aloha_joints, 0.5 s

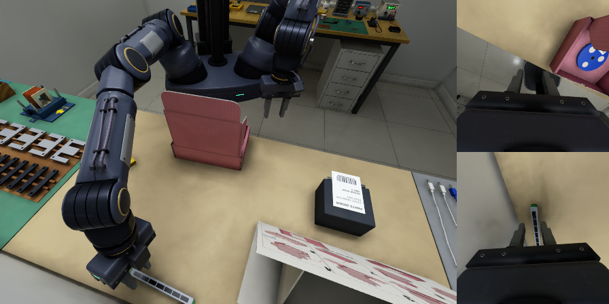R joints 10 80 16 18 -36 66 121, 756 -290 46, 25 -1 -97, -81 55 -22, 33. L joints -22 28 -5 115 -24 46 30, 394 119 141, 0 0 -100, -9 -100 0, 40. Torso joints 528. Base. Camera 870 -125 554, -63 13 -76, 18 98 2
[-0.386, 0.481, -0.089, 2.004, -0.413, 0.807, 0.526, 0.36, 0.176, 1.401, 0.273, 0.315, -0.626, 1.153, 2.110, 0.30, 0.528, 0.000, 0.000, 0.000]

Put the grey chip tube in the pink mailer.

[-0.386, 0.481, -0.089, 2.005, -0.414, 0.806, 0.526, 0.36, 0.237, 1.419, 0.355, 0.392, -0.619, 1.027, 2.102, 0.30, 0.529, 0.000, 0.000, 0.000]
